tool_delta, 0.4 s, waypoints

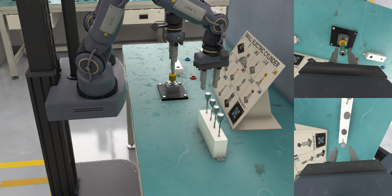R 211 496 996, 0 100 0, -95 0 -31, 35. L 107 509 1295, 0 100 0, -25 0 97, 29. Base. Camera 680, -1 48 88, 100 1 0

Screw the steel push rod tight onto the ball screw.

R500500500 L500500500500500398500 B500500500
